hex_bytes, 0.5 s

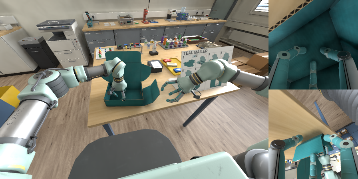R 200 406 353, -58 80 11, -73 -46 -50, 64, tips 0 -40 147, 35 20 147, -35 20 147. L -96 492 412, -2 100 0, -100 -2 -1, 43, tips 0 30 147, 26 -15 146, -26 -15 146. Base. Head -11 46. Camera 509, 0 72 69, 100 0 0

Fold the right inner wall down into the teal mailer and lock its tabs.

87D7708FB8008008008C080080080080080080080080080080A7F88068107F97FFB14800800800800800800800800800800800800800800
